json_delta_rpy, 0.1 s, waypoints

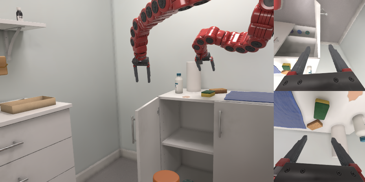R 585 -417 989, 19 -67 -72, 96 27 0, 80. L 713 44 957, 22 -28 -93, 86 51 5, 60. Camera -226 913 1104, 74 -65 -16, -66 -75 -4

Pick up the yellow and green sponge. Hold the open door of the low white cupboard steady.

{"right": {"position": {"x": 3.9, "y": 7.9, "z": -1.4}, "rotation": {"roll": -4.4, "pitch": -1.1, "yaw": -6.7}}, "left": {"position": {"x": 3.0, "y": 7.7, "z": -11.9}, "rotation": {"roll": -1.1, "pitch": -1.4, "yaw": -4.7}}}
